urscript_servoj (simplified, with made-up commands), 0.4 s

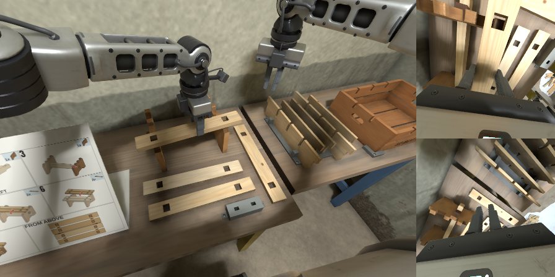R joints 95 44 -96 72 -86 89 -116, 540 -300 222, 0 0 -100, -59 -80 0, 14. L joints 94 -4 -109 62 -78 75 -16, 485 -62 152, 1 0 -100, -99 -16 -1, 43. Torso joints 464. Base. Head -12 50. Camera 115 -16 533, 63 -13 -77, -21 -98 0
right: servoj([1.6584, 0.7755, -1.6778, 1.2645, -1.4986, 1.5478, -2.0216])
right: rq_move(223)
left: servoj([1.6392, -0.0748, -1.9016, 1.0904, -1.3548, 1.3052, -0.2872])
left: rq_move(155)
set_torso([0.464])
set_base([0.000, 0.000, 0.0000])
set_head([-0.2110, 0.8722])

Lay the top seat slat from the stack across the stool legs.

left: servoj([1.6347, -0.0755, -1.9066, 1.0993, -1.3583, 1.3030, -0.2771])
left: rq_move(178)
set_base([0.000, 0.000, 0.0001])
